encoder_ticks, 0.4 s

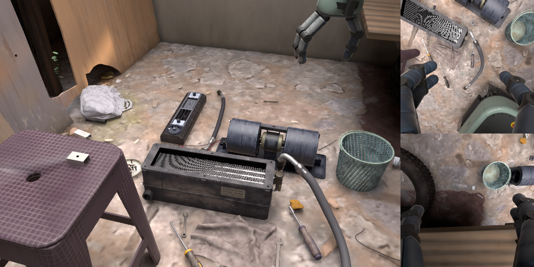R joints -25 100 255 0 -100 -65, 655 107 542, 0 0 -100, 0 100 0, 126, tips 0 -75 146, 12 74 147, -12 74 147. L joints 36 102 73 -3 -96 79, 450 481 527, 5 10 -99, 44 -90 -7, 92, tips 0 57 146, 12 -52 147, -12 -52 147. Torso joints 161. Camera -313 536 857, 77 23 -60, 27 -96 -1
1768,3184,255,2047,912,1303,126,0,-75,146,12,74,147,-12,74,147,2461,3204,73,2013,955,2946,92,0,57,146,12,-52,147,-12,-52,147,161

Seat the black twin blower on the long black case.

1769,3184,255,2048,912,1303,126,0,-75,146,12,74,147,-12,74,147,2400,3099,121,1958,1147,3383,81,0,52,146,12,-50,147,-12,-50,147,161
